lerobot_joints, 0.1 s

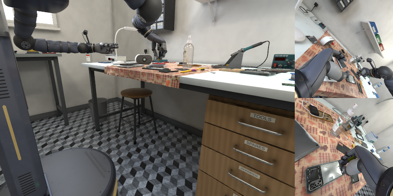R joints 52 13 -69 83 11 -101 91, 591 -85 833, 3 -9 -100, 80 -59 8, 4, tips 15 36 124, 24 55 126, 6 55 125, -10 42 59, -21 40 54. L joints -17 27 7 103 121 -36 -4, 471 230 904, 29 -96 0, -96 -29 0, 35, tips 15 -22 124, 24 -72 125, 6 -72 125, -10 -40 66, -22 -39 59. Torso joints 703. Base. Camera -69 -724 856, 63 72 -29, 75 -66 0
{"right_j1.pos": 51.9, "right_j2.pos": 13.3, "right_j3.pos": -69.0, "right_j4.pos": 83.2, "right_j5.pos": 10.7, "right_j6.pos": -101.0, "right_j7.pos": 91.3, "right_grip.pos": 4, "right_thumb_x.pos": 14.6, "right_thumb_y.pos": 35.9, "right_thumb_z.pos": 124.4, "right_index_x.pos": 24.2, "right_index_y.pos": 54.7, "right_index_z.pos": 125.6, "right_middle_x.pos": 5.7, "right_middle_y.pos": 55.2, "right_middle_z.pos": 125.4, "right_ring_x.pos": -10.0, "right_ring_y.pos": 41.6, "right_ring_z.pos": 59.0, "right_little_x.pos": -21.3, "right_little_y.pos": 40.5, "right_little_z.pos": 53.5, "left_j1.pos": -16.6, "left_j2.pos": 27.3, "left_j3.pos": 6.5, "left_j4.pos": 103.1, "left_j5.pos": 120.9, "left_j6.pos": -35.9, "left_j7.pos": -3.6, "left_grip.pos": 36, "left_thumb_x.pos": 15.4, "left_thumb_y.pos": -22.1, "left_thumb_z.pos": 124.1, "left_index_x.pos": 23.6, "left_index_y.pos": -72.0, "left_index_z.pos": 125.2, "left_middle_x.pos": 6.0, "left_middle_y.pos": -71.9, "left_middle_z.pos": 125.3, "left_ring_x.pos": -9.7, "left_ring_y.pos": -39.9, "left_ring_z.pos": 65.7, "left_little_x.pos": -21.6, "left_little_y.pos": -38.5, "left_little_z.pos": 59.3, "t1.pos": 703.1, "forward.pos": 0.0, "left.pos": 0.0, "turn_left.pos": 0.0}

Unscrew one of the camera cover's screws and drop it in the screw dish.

{"right_j1.pos": 52.0, "right_j2.pos": 9.6, "right_j3.pos": -70.4, "right_j4.pos": 80.9, "right_j5.pos": 7.8, "right_j6.pos": -98.7, "right_j7.pos": 92.3, "right_grip.pos": 0, "right_thumb_x.pos": 15.0, "right_thumb_y.pos": 41.4, "right_thumb_z.pos": 122.9, "right_index_x.pos": 23.2, "right_index_y.pos": 51.3, "right_index_z.pos": 124.7, "right_middle_x.pos": 5.7, "right_middle_y.pos": 52.7, "right_middle_z.pos": 124.4, "right_ring_x.pos": -10.6, "right_ring_y.pos": 41.7, "right_ring_z.pos": 59.1, "right_little_x.pos": -20.9, "right_little_y.pos": 40.4, "right_little_z.pos": 53.5, "left_j1.pos": -16.6, "left_j2.pos": 27.3, "left_j3.pos": 6.5, "left_j4.pos": 103.1, "left_j5.pos": 120.9, "left_j6.pos": -35.9, "left_j7.pos": -3.6, "left_grip.pos": 36, "left_thumb_x.pos": 15.6, "left_thumb_y.pos": -22.1, "left_thumb_z.pos": 124.4, "left_index_x.pos": 23.6, "left_index_y.pos": -71.5, "left_index_z.pos": 125.2, "left_middle_x.pos": 6.0, "left_middle_y.pos": -72.0, "left_middle_z.pos": 125.3, "left_ring_x.pos": -9.8, "left_ring_y.pos": -39.9, "left_ring_z.pos": 65.7, "left_little_x.pos": -21.4, "left_little_y.pos": -39.0, "left_little_z.pos": 58.7, "t1.pos": 703.2, "forward.pos": 0.1, "left.pos": 0.0, "turn_left.pos": 0.0}
